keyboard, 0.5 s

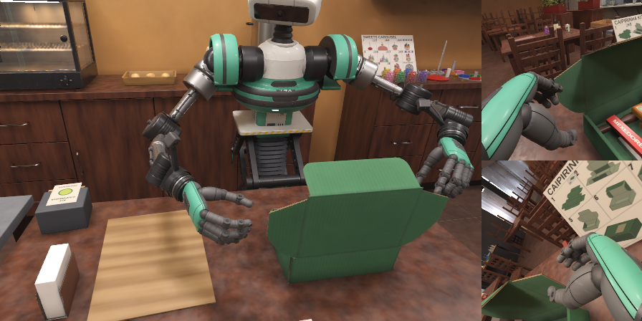R 15 364 514, 99 13 -6, -9 20 -98, 41, tips 15 19 124, 21 75 126, 4 75 125, -13 76 122, -27 78 109. L 451 373 654, -55 80 -24, -2 28 96, 62, tips 15 -13 124, 21 -99 126, 4 -80 125, -13 -81 122, -27 -79 109. Base. Camera 1331, 1 44 90, 100 -2 0

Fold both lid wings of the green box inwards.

L> d33 f2 s28 i9 q9 j30 x10 index 0 12 1 ring 0 -3 -1 little 0 2 0
